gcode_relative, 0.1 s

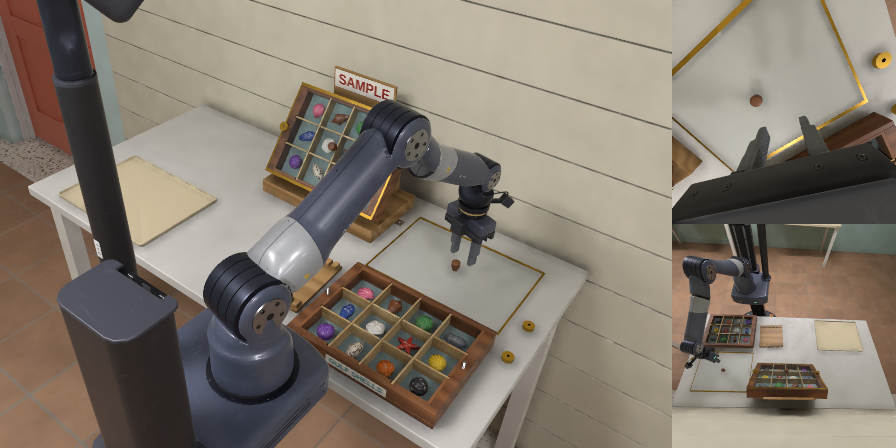R 642 -118 903, -1 0 -100, -31 -95 0, 45. Base. Camera -450 -535 1840, 64 46 -61, 60 -80 3

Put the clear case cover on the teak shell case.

G91 G1 X10.1 Y4.9 Z-0.3 A0.1 B-0.2 C3.9 S44.6
